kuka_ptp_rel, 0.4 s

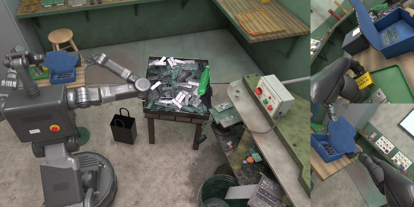R joints 33 83 -12 135 70 -59 32, 430 -277 967, 24 9 -97, 91 33 26, 29, tips 56 104 74, 27 143 97, 5 153 102, -17 142 102, -40 122 85. L joints 76 8 -18 36 58 -85 -64, 680 131 843, 2 -7 -100, -33 94 -7, 32, tips 15 -26 124, 24 -73 126, 6 -72 125, -10 -41 57, -22 -42 52. Torso joints 210. Base. Camera -900 -457 2017, 66 -11 -74, -19 -98 -2

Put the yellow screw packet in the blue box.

R: PTP_REL {A1 -0.22, A2 0.25, A3 0.09, A4 0.02, A5 0.05, A6 0.28, A7 0.06}
R: GRIP(29.9)
L: PTP_REL {A1 0.67, A2 0.15, A3 0.05, A4 1.01, A5 -0.01, A6 -1.15, A7 1.14}
L: GRIP(16.3)
L: SET_ring({ring_x 0.3, ring_y -1.7, ring_z -0.7})
L: SET_little({little_x -0.6, little_y -0.8, little_z -1.6})
